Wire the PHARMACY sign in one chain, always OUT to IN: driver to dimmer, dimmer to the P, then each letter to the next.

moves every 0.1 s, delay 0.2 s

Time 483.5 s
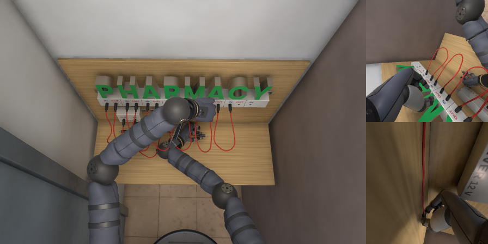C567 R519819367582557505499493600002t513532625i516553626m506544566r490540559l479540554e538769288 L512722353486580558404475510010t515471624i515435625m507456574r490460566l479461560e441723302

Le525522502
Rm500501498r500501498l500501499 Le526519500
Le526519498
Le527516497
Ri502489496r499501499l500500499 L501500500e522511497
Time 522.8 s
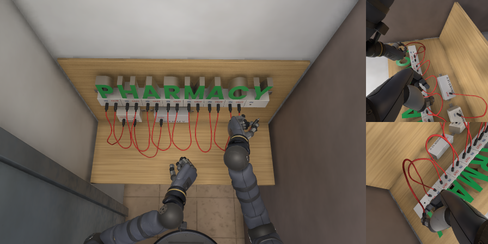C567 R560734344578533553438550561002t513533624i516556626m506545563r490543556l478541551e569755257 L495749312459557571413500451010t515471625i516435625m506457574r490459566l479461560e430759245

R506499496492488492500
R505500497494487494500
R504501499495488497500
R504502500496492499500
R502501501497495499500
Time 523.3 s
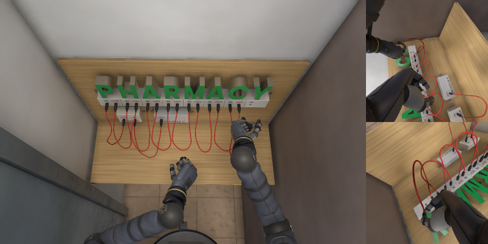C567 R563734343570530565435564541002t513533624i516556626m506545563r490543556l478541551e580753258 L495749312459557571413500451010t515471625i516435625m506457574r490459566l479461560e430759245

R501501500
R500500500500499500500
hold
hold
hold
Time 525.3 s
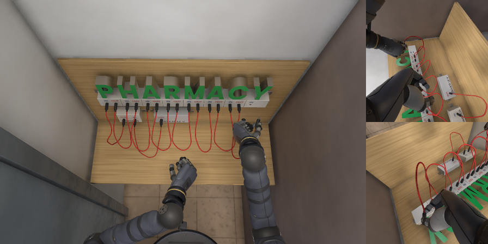C567 R563736345560535572429565528002t513534624i516556626m506545563r490543556l478541551e571756255 L495749312459557571413500451010t515471625i516435625m506457574r490459566l479461560e430759245

R501514507496487508500e520497497
R500514509496487510500
R499514511496487510500
R500513519497489508500
R500512526498492506500
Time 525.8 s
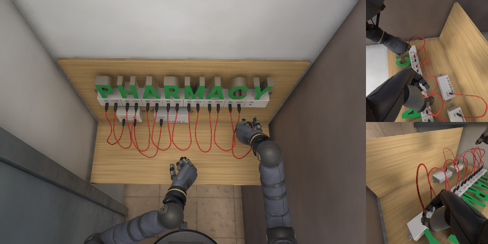C567 R563743349537547580417555506002t513534624i516556626m506545563r490543556l478541551e580754255 L495749312459557571413500451010t515471625i516435625m506457574r490459566l479461560e430759245

R500508525499495504500
R500504520t503513496i502489496
R500501510t503511497i501491497
R499500502
hold
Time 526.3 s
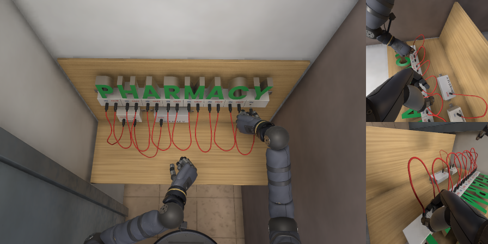C567 R563747360527551582413550498002t513534624i516556626m506545563r490543556l478541551e581751260 L495749313459557571413500451010t515471625i516435625m506457574r490459566l479461560e430759245

hold
R500499502499499500500t502512496i502489496
R501499503497498500500t502513496
R501499503497497500500i502488496
R501499503497497500500
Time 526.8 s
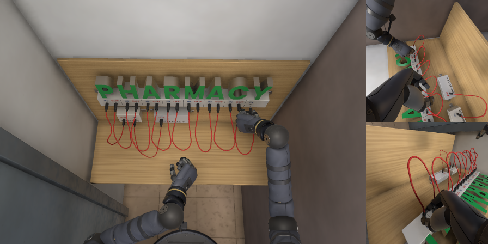C567 R562747361526553581413550496001t514534624i516556626m506545563r490543556l478541551e581750262 L495749312459557571413500451010t515471625i516435625m506457574r490459566l479461560e430759245

R501499504
R501499505
R500500505
R500500504
Rt502515495i502485495
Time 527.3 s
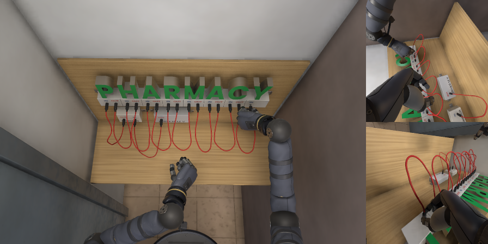C567 R563747363524555580413549492001t514534624i516556626m506545563r490543556l478541551e582748264 L495749312459557571413500451010t515471625i516435625m506457574r490459566l479461560e430759245

R500500503t502518494i503483494
Rt503520493i504480492
Rt503522492i504478491
Rt503524490i505476489
Rt503525490i505475489
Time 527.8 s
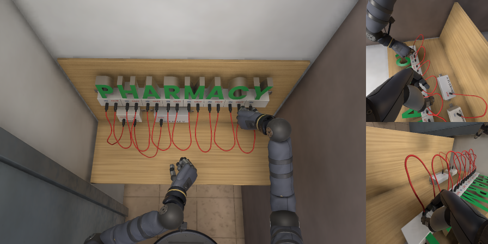C567 R563747363524555580413549492001t514535624i516556626m506545563r490543556l478541551e582748265 L495748312459557571413500451010t515471625i516435625m506457574r490459566l479461560e430759245

R500500504
Re496500502
R501500505
R501501507
hold
R501500507
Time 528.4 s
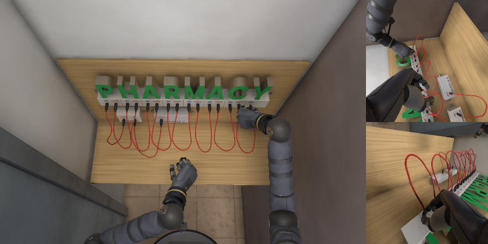C567 R563747364524555580413549492000t514535624i516556626m506545563r490543556l478541551e581748265 L495748312459557571413500451010t515471625i516435625m506457574r490459566l479461560e430759245

hold
hold
hold
R501501506
R501501505t501513496i502487495
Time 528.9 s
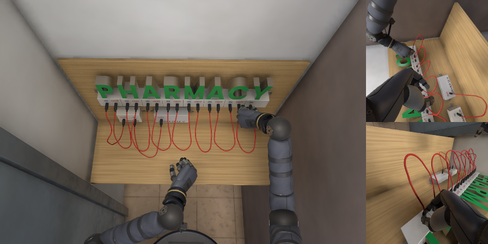C567 R563747364524555580413549492000t514535624i516556626m506545563r490543556l478541551e581747266 L495748312459557571413500451010t515471625i516435625m506457574r490459566l479461560e430759245

R500501503500500500500t499500500i500499500
R500500501t500498500i500501500
R500500500t500497500i500503500
R500501498501501500500t500497499i500503499
R499502495503503500500t500495500i499508499m500500502r500499502l500499501
R499502493504504500500t501496500i499506499m500497504r500497503l501497503
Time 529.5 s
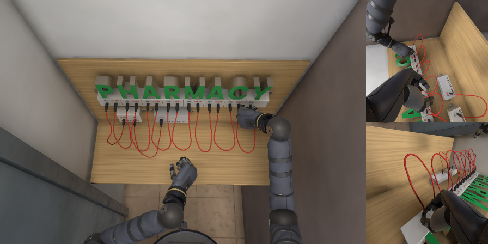C567 R563747364524555580413549492005t514532624i516558626m506545563r490543556l478541551e581748265 L495749313459557571413500451010t515471625i516435625m506457574r490459566l479461560e430759245

R499501492504504500500t501499501i499503500m500499507r500498506l501498505
R500501494503503500500t501502501m500500504r500499504
Ri500499500m500500503r500500503
R500500500t500502500m500501504r500500502l500501503
Rm500501504r500500502
